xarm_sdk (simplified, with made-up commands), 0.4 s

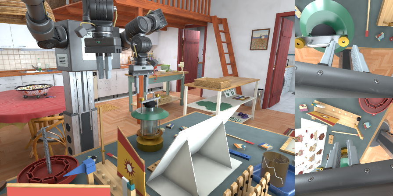R 571 -276 416, 0 0 -100, -93 -36 0, 15. L 509 -21 316, 0 0 -100, -33 -94 0, 35. Base. Camera 1078 -662 490, -62 75 -24, 77 64 0
right.set_servo_cartesian([571.2, -276.2, 416.2, 180.0, 0.2, -69.0])
right.set_gripper_position(120)
left.set_servo_cartesian([509.4, -20.8, 316.1, 179.8, 0.2, -19.6])
left.set_gripper_position(270)
base.move(0.0, 0.0, 0.0)

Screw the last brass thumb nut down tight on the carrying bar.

right.set_servo_cartesian([571.5, -276.2, 416.2, 179.9, 0.1, -69.0])
left.set_servo_cartesian([509.7, -20.6, 315.8, 179.9, 0.0, 39.3])
left.set_gripper_position(266)
